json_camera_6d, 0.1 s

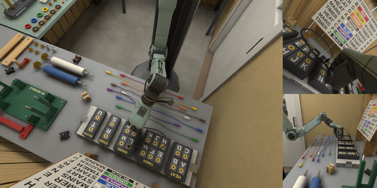R -27 165 740, -27 50 82, -42 71 -57, 0, tips 20 42 148, 22 69 150, 8 54 76, -14 52 68. Base. Camera 852, 2 -41 -91
{"arm": {"position": [-0.027, 0.165, 0.740], "rotation": [0.864, 0.503, -0.020, -0.424, 0.707, -0.566], "gripper": 0.000, "thumb": [0.020, 0.042, 0.148], "index": [0.022, 0.069, 0.150], "middle": [0.008, 0.054, 0.076], "ring": [-0.014, 0.052, 0.068]}, "base": [0.000, 0.000, 0.000]}

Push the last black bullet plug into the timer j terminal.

{"arm": {"position": [-0.007, 0.179, 0.731], "rotation": [0.904, 0.402, -0.144, -0.414, 0.742, -0.527], "gripper": 0.000, "thumb": [0.022, 0.056, 0.144], "index": [0.024, 0.055, 0.145], "middle": [0.008, 0.054, 0.077], "ring": [-0.014, 0.051, 0.068]}, "base": [0.000, 0.000, 0.000]}
